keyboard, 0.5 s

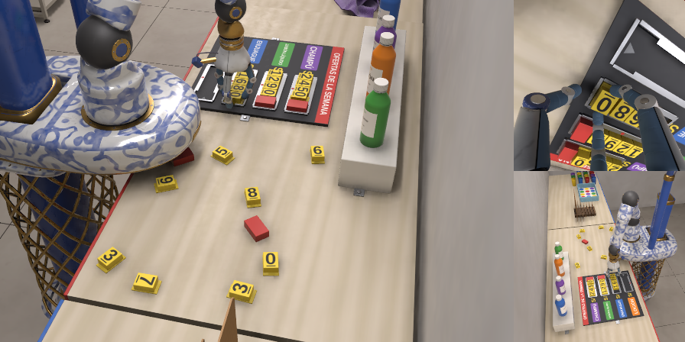R -64 907 1269, 0 100 0, 23 0 97, 47, tips 0 -39 147, 26 12 150, -25 12 150. Base. Camera 945, 0 68 73, 100 0 0

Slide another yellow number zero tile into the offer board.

> f2 w2 x15
